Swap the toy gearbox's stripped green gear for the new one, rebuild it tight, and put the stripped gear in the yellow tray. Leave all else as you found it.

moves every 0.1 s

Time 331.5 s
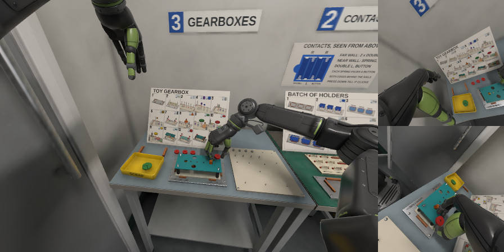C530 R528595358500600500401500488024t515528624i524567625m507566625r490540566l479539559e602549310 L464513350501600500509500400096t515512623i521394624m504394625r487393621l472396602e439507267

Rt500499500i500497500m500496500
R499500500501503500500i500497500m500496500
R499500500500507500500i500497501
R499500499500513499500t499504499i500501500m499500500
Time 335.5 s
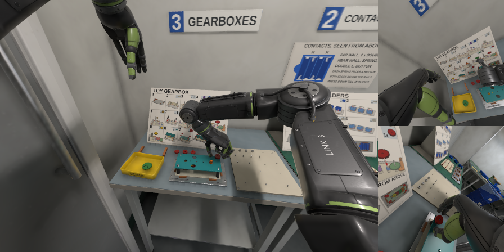C530 R527595359500600500600500491039t514520624i524573625m506575625r490542559l478541554e565529326 L464513349501600500509500400096t515512623i521394624m504394625r487393621l472396602e440507267

Rt501499500m501500500r500499504l500499503
Rm500499500r500500504l500500503
Rm500499500r500500502l500500502
Rr500500502
R500498499r500500502
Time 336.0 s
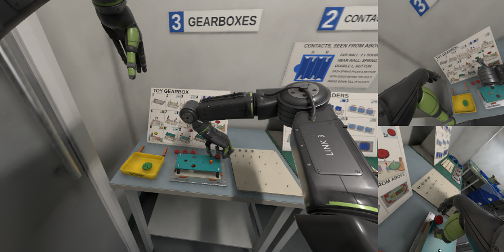C530 R527595359500600500600500491039t515520624i524574625m506574625r490541565l478540558e565529325 L464513349501600500509500400096t515512623i521394624m504394625r487393621l472396602e440507267

R500493499501499500500r500500502l501500501
R499488499501498500500r500499501
R495488501500494500500
R491489504500490500500
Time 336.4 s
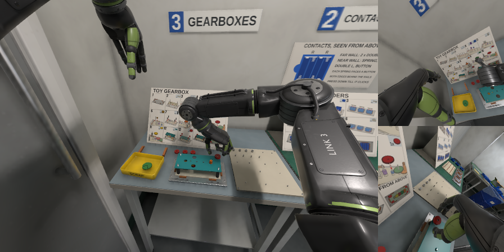C530 R526592359500600500600500496039t515520624i524574625m506574625r490540566l479539559e565527325 L464513349501600500509500400096t515512623i521394624m504394625r487393621l472396602e440507267

R488492506500485500500
R484494508500479500500
R477496512499470500500e490494500
R471497517499463500500e490494500
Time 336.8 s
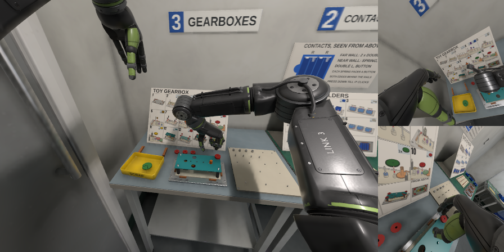C530 R517589364500600500594500535039t515520624i524574625m506574625r490540566l479540559e562526325 L464514349500600500509500400096t515512623i521394624m504394625r487393621l472396602e440507267

R465498521500459500500e490498501
R461500523500456501500e492501502
R462502522499456501500e496504502
R465503520499458501500e500507503
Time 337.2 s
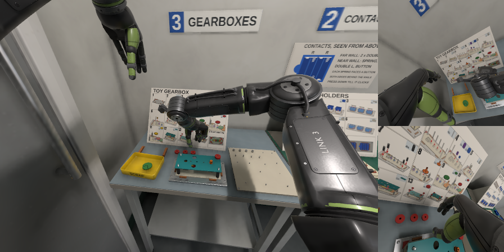C530 R502590374501600499554500584039t515520624i524574625m506574625r490540566l479540559e558525325 L464513350501600500509500400096t515512623i521394624m504394625r487393621l472396602e440507267

R472506515500463501500e505509503
R480510511500468501500e509510503
R486515507500471501500e511512503
R490518505500475501500
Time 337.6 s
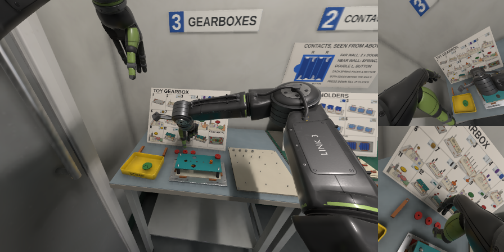C530 R493595379501600500509500600039t515520624i524574625m506574625r490540566l479540559e561529327 L464513349501600500509500400096t515512623i521394624m504394625r487393621l472396602e440507267

R495519502500482501500
R498517500500490501500
R499515499500496501500
R500512499
